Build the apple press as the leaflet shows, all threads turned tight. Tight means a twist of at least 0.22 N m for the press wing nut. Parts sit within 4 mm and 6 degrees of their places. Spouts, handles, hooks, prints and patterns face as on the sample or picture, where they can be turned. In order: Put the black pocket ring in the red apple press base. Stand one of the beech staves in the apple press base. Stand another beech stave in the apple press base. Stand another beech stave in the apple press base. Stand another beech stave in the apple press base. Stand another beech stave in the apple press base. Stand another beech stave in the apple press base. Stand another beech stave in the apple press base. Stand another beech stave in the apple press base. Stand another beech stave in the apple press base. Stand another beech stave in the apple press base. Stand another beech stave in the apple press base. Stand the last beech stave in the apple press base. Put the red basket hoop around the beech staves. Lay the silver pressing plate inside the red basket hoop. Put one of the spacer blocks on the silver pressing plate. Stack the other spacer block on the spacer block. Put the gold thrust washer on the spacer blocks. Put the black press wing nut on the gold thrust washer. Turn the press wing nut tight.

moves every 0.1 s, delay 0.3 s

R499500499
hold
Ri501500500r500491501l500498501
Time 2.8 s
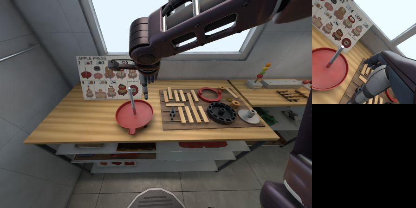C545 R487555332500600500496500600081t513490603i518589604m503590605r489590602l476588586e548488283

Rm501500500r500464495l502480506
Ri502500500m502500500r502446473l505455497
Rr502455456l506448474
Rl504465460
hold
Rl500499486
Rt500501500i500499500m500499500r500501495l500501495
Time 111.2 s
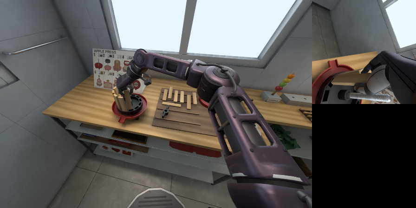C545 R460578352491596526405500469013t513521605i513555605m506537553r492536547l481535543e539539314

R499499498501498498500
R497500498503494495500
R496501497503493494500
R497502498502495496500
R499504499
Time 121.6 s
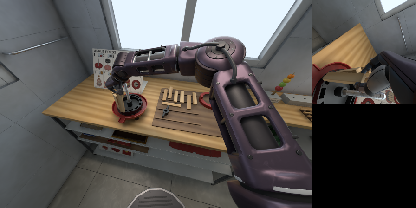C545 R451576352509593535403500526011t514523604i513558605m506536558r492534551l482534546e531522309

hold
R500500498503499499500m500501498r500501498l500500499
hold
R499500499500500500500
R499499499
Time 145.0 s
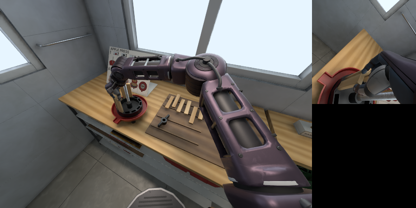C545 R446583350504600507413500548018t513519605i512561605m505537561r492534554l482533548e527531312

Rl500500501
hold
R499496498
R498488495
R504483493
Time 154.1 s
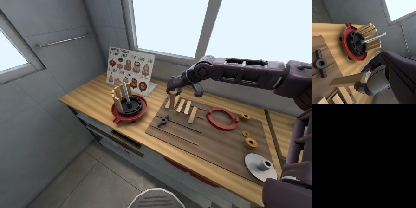C545 R515578352508594534402501521012t513522604i513557605m506538553r491535547l482535543e586528293

R446497488497494501500e462495518
R445497488497494501500e460496517
R446496488498493501500e460497515
R446496489498493501500e459500513
R447497490498493501500e458502511
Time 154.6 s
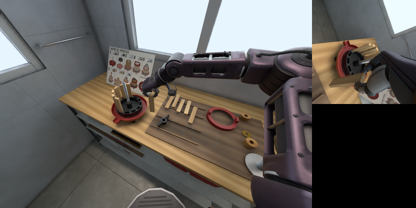C545 R488576346503595530400500509012t513522604i513556605m506538553r491535547l482535543e568524303

R452498496498494501500
R460500504498495501500
R476502514
R490503520
R498502515
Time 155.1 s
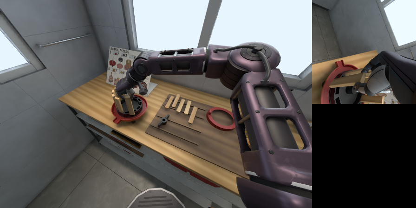C545 R461575342499597526400500498012t513522604i513557605m506538553r491535547l482535543e546525310

hold
hold
hold
hold
hold
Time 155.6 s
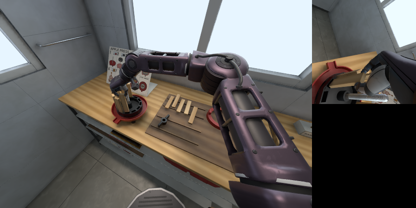C545 R455576348498597525400499495012t513522604i513556605m506538553r491535547l482535543e538530312

R501500498501499501500
hold
R501502498500499501500
R500503499
R499505499
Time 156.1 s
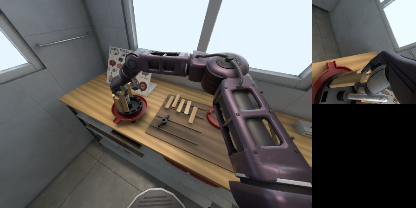C545 R455576348497597525400498495012t513522604i513556605m506538553r491535547l482535543e539530312

R499505499
R499506499
R500505499
R500505499
R499505499
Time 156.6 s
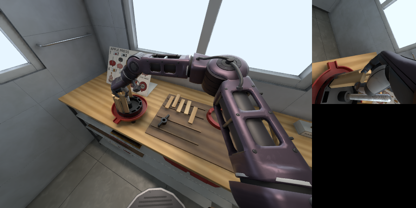C545 R455578348496597525400497494012t513522604i513556605m506538553r491535547l482535543e540532312

R499506499
R499505499e499499500
R499505499
R499504498
hold
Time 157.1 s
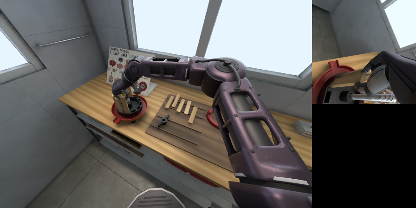C545 R455581348496597525400497494012t513522604i513557605m506538553r491535547l482535543e540533313

R500500499
hold
hold
hold
hold
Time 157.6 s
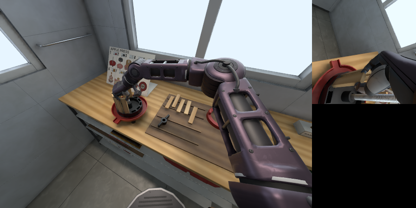C545 R455583348496597525400497494012t513522604i513557605m506538553r491535547l482535543e540534313

hold
R500499498
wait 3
R495500499500506500500
R491500499500513500500
R488499499501516500500
R487499499501517500500
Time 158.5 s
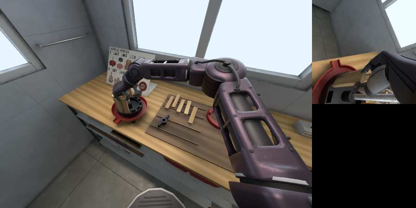C545 R456583348496597525400497495012t513522604i513557605m506538553r491535547l482535543e540533313

R487499500500517500500
R488499501500517500500e477479491
R488499502500518500500e476482491
R488499503500518500500e478490493
R489499503500517500500e482500497
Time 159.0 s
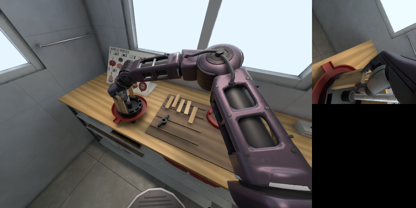C545 R450583348504597525403498523013t512522604i513556605m506538553r491535547l482535543e533525311

R490499503501515500500e485504499
R493499502501510500500
R497499500
R501500498500497500500
R504499497500494500500t504509498i501491497r500501499l500501500e510507505
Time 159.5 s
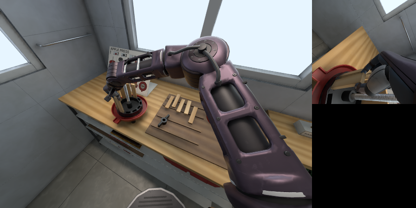C545 R446583350511597523413498549013t512522605i513556606m506538553r491535547l482535543e523522308

R503499497500495501500
hold
Rt501510498
hold
hold
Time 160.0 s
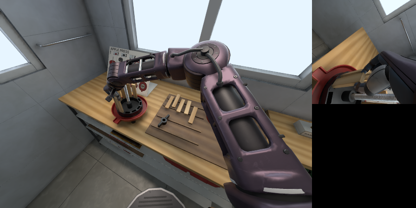C545 R446583350509597524411497546013t514522605i513556605m506538553r491536547l482535543e524524309

R500500499
Rt500505499i500496499
R500499499t500499500i500499500
R500498499t500498500i500502500
R500497499t500497500i500502500
hold
Rt500498500
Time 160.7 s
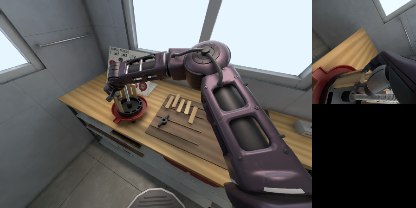C545 R446583350509597524411497546014t513521605i513557605m506538553r491536547l482536543e525524309

Rt500499500m500499504r500499503l500498502
Ri500501500m500499506l500499502
Rm500499506r500498506l500499504
Rm500500505l500499502
Rt500501500m500499503r500500503l501498503
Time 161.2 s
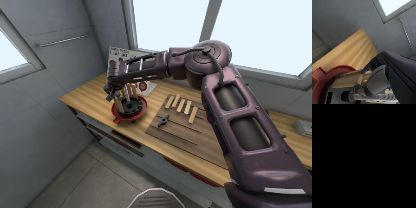C545 R446582350509597524411497546017t513518605i513559605m506537555r491535548l482535544e525523309

Rm500500502r500500503l501499503
Rm500500502r500500502l501500503
Rl500500502
Rr500500501l500500501
hold
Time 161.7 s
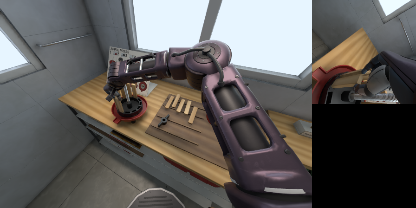C545 R446582350509597524411497546017t513519605i513560605m506536561r491534554l482533548e525523309

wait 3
R498490495
R500483492500500499500
R516486491501500499500
R534496492502500499500
R548504495502500499500e543488497
R553508496502500498500e545492496
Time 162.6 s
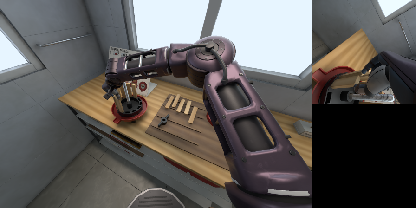C545 R447578348510597524411498546017t513519605i513560605m506536562r492534555l482533550e526521308

R554510495502500498500e547496494
R553511495502500498500e547500493
R553512495502500498500e547503491
R553513496502500498500e547505489
R552516495502500498500e544509488
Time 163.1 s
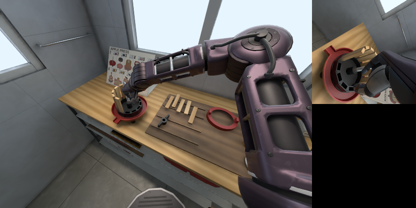C545 R472581346512595528411497546017t513519605i513560605m506536562r492534555l482533550e546517307

R551517495502500498500
R550518496502500497500
R550519496502500497500
R549520496502500498500e543524479
R549522496502500498500e544531476
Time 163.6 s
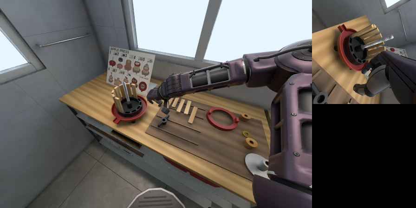C545 R499589344514594532411498545017t513519605i513560605m506536562r492534555l482533550e569521301

R549523496502500498500e541533473
R549524496502500498500e537530470
R548524496502500498500e533528468
R547524496502500498500e530527466
R544521496502500498500e523520469
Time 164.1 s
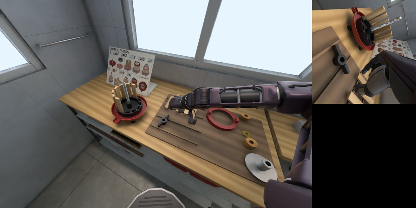C545 R524600343517592536411499545017t513519605i513560605m506536562r492534555l482533550e591534290

R539519497502500498500e517515473
R522511498e509509484
hold
R500499500
hold
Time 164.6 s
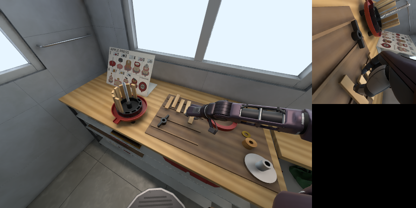C545 R547611342519590539411500545017t513519605i513560605m506536562r492534555l482533550e604545275

hold
R497509500500502500500t499498500i500502500
R496518501500503500500
R496521501
R498519501500501500500
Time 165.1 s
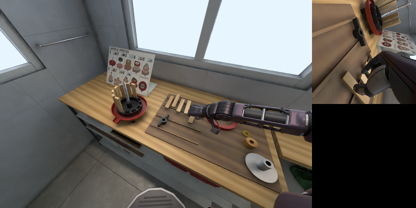C545 R548611342520590539411500545017t513519605i513560605m506536562r492534555l482533550e605546273

R499516500
R499514499
R499508499
R499503499
hold
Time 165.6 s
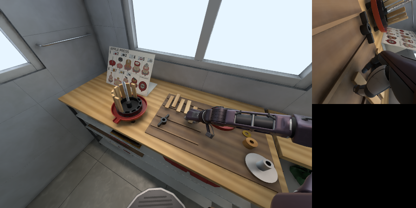C545 R547621342521590538412500547019t512517605i513562605m506536562r492534555l482533550e603550276

hold
R499500500
Rt501506500i500495500
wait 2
Rt501506500i500495500
Rt500503499i500498499
Rt501504499i501497499m500500498r500500499l500500499
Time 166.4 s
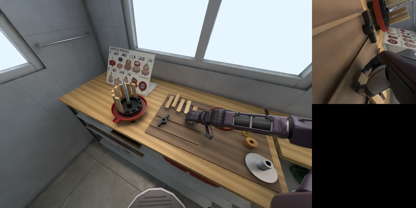C545 R547622342521590538412500547015t512520605i513559605m506536562r492534555l482533550e603552276

R499495500t501506499i501495499r500500498l500500498
R500487501m500500497
R501478502r500500498
R502472503
R503469506
R505468511
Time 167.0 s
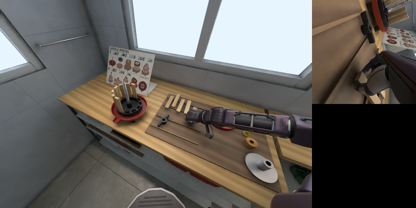C545 R547620342521590538412500547012t512522605i513557605m506536560r492534554l482533548e603551276

R507469515
R508471518
R510474520
R511477522
R510476520
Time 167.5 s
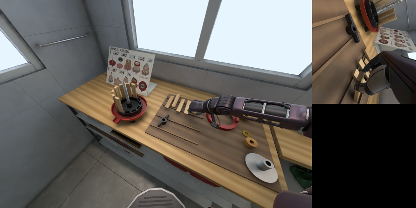C545 R549605347520590538412500547012t513522605i513557605m506536559r492534553l482533548e604544274

R507472515
R504468509
R502465503
R500472500
R499485499
